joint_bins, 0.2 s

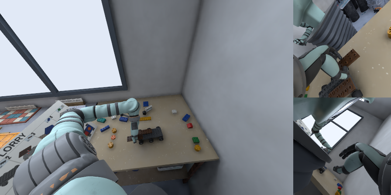R joints -33 33 -11 136 136 -58 -81, 198 -101 157, 29 82 -50, 17 47 87, 35, tips 13 16 104, 18 63 106, 4 64 105. L joints 12 70 -23 110 137 -111 -68, 277 333 60, -1 0 -100, 66 75 0, 16, tips 14 -19 90, 14 -59 91, 5 -38 54. Torso joints 282. Base. Head 40 35. Camera 103 58 622, 58 53 -63, 64 -77 -5

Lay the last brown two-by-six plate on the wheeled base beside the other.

128 128 128 127 128 127 127 110 128 128 128 128 128 128 128 128 128 158 111 111 110 128 119 142 4 128 128 128 128 128 128 128 128 128 129 128 128 128 128 128
